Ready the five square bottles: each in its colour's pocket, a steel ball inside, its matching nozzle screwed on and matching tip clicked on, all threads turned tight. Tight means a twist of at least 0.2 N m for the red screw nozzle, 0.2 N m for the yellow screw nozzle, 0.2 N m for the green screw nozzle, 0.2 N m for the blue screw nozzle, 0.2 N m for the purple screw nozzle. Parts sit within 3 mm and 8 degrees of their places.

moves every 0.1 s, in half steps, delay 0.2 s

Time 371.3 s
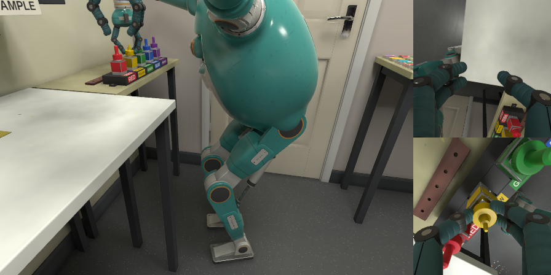C527 R422535512500600500593500538022t500481644i512518645m488523647e443478583 L449508406500600500400500508042t500530646i512471647m488471646e490466345

R500502500500612500500
R501502502500614500500e504488501
R502502501500612500500
R502502499500612500500
R500502500500612500500
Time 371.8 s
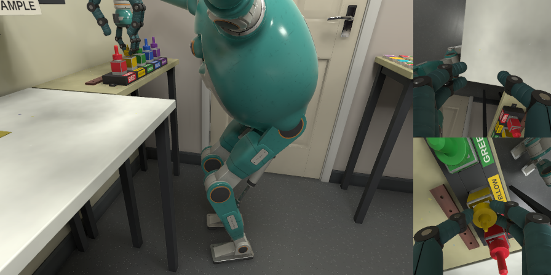C527 R422535512500600500578500437022t500482644i512518645m488523647e444476583 L449508406500600500400500508042t500530646i512471647m488471646e489466345

R500502500501604502500
R500502500500566500500t500527487i500481492m500471488e501492498
R500502500500524500500t500530484i500479491m500469486
hold
Rt500525488i500483493m500473489
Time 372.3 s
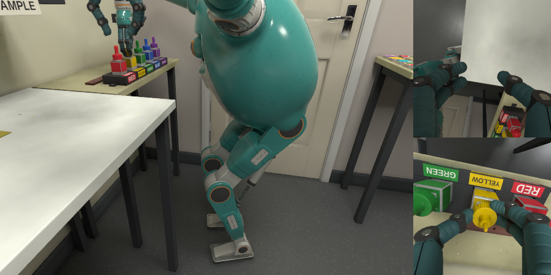C527 R422535512500600500498500400022t500482644i512518645m488523647e444474583 L449508406500600500400500508042t500530646i512471647m488471646e489466345

Rt500524489i500484494m500474490
Rt500527487i500481492m500471488
Rt500530484i500479491m500469486
hold
hold
